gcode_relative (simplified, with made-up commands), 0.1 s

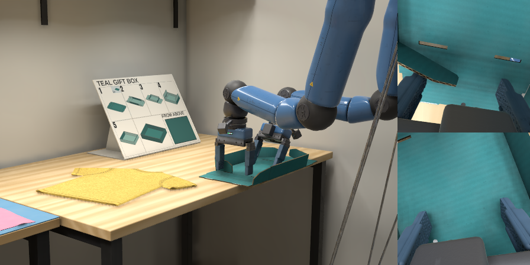R 453 -129 20, 14 46 -88, 96 -29 0, 94. L 472 43 30, 1 0 -100, -99 11 -1, 94. Base. Camera -302 1498 414, 52 -84 -17, -85 -53 0

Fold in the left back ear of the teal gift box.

T2 G91 G1 X-1.8 Y-10.6 Z0.3 A0.0 B0.0 C0.0 S94.0
